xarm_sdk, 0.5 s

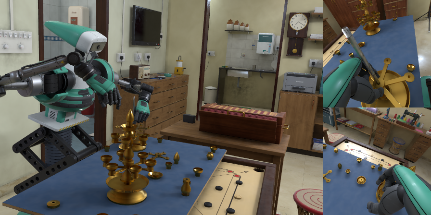R 460 -303 334, 0 37 -93, 100 1 0, 29, tips 15 16 124, 15 77 125, 7 44 74, -10 40 66, -22 39 59. L 369 100 156, -27 -21 -94, -56 83 -2, 9, tips 14 -32 125, 17 -69 125, 7 -45 62, -10 -43 56, -22 -41 51. Base. Camera 1075 -1380 581, -34 92 -20, 93 36 6
right.set_servo_cartesian([460.1, -302.9, 333.8, 179.9, -21.6, 90.6])
right.set_gripper_position(260)
right.move_thumb(15.1, 16.3, 124.5)
right.move_index(14.6, 77.4, 125.3)
right.move_middle(6.6, 43.9, 74.3)
right.move_ring(-10.1, 39.8, 66.0)
right.move_little(-21.7, 39.3, 59.2)
left.set_servo_cartesian([368.9, 100.0, 156.3, -178.5, -20.0, -146.8])
left.set_gripper_position(84)
left.move_thumb(13.8, -32.5, 124.6)
left.move_index(16.9, -68.7, 125.2)
left.move_middle(6.6, -45.1, 62.3)
left.move_ring(-10.2, -42.7, 55.7)
left.move_little(-21.8, -41.4, 51.2)
base.move(0.0, 0.0, 0.0)

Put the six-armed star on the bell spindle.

right.set_servo_cartesian([489.8, -407.7, 318.8, 179.8, -21.3, 95.9])
right.set_gripper_position(333)
right.move_thumb(15.1, 10.7, 124.5)
right.move_index(14.6, 82.9, 125.3)
right.move_middle(6.6, 44.0, 74.5)
right.move_ring(-10.2, 39.7, 66.4)
right.move_little(-20.7, 39.5, 59.5)
left.set_servo_cartesian([376.3, 111.3, 181.7, -178.5, -20.1, -145.8])
left.set_gripper_position(115)
left.move_thumb(13.9, -30.2, 124.6)
left.move_index(17.4, -71.2, 125.4)
left.move_middle(6.6, -44.3, 63.0)
left.move_ring(-10.5, -42.2, 55.9)
left.move_little(-21.2, -40.6, 51.4)
base.move(0.1, -0.1, 0.0)
